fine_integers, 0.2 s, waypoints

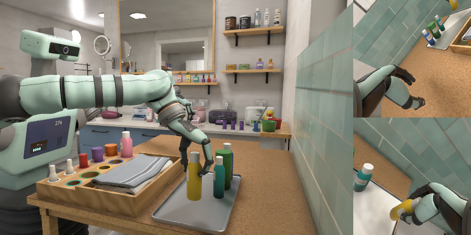R 725 -153 121, 0 0 -100, 97 -25 1, 27, tips 13 18 105, 18 57 106, 3 57 105. L 535 348 155, 0 1 -100, -98 18 0, 42, tips 13 -12 105, 18 -66 106, 4 -67 105. Base. Camera 859 -653 307, -33 93 -14, 94 33 0
72540,-15284,12144,24796,19213,37,2684,1264,1753,10465,1803,5725,10569,327,5669,10514,53457,34842,15465,-20113,24030,44,4169,1251,-1230,10471,1770,-6643,10581,391,-6675,10529,0,0,0

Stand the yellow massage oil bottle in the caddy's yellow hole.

70209,-15045,13800,24831,19231,-37,1213,1436,3547,10055,1716,4529,10252,364,5087,10317,53412,34846,15437,-20116,24029,45,4173,1241,-1179,10468,1764,-6583,10584,393,-6684,10527,3,6,0
